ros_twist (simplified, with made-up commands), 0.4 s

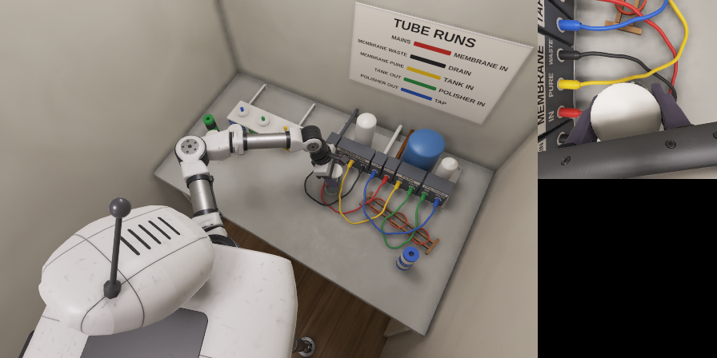R 674 -238 922, -5 -36 -93, -99 12 1, 59. Base. Camera 105 -271 1993, 43 22 -87, 20 -97 -15

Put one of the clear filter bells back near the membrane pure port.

twist: {linear: {x: -0.001, y: -0.009, z: -0.001}, angular: {x: 0.01, y: 0.00, z: 0.00}}
gripper: {position: 0.081}
cmd_vel: {linear: {x: 0.000, y: 0.000}, angular: {z: 0.000}}
